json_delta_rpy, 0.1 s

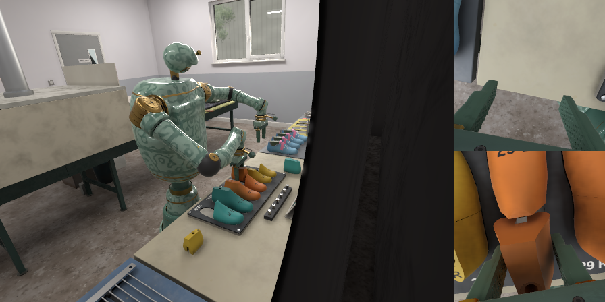R 332 38 62, 1 -1 -100, -16 -99 0, 50. L 367 401 140, 0 0 -100, -21 -98 0, 73. Base. Camera 663 -981 625, -33 87 -37, 94 34 -6

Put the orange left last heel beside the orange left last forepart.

{"right": {"position": {"x": 1.3, "y": -0.1, "z": -1.1}, "rotation": {"roll": 0.1, "pitch": 0.2, "yaw": 0.0}, "grip": 0.36}}
